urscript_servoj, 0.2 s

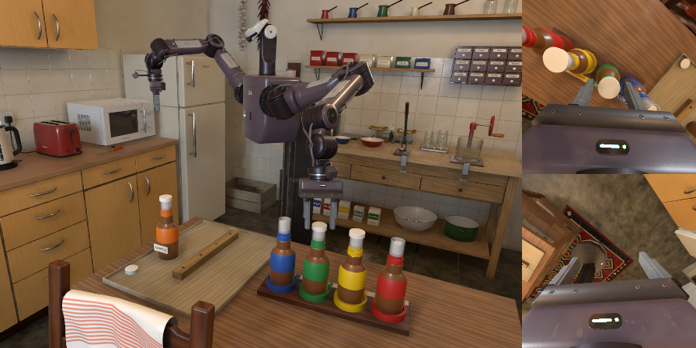R joints -26 143 29 92 -79 45 123, 487 -337 425, 0 0 -100, 0 -100 0, 110. L joints 56 130 -82 99 -57 7 -42, 155 711 232, 8 25 -97, 96 -29 0, 57. Torso joints 775. Base. Camera 613 1502 646, -33 -90 -29, -94 33 3
servoj([-0.4493, 2.4898, 0.5124, 1.6088, -1.3729, 0.7920, 2.1425]) # right
rq_move(0) # right
servoj([0.9851, 2.2751, -1.4377, 1.7202, -1.0016, 0.1214, -0.7256]) # left
rq_move(123) # left
set_torso([0.775])
set_base([0.000, 0.000, 0.0000])

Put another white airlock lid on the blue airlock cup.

servoj([-0.4503, 2.4883, 0.5127, 1.6104, -1.3711, 0.7901, 2.1440]) # right
servoj([0.9853, 2.2777, -1.4383, 1.7230, -1.0016, 0.1220, -0.7248]) # left
set_base([0.000, 0.000, 0.0001])
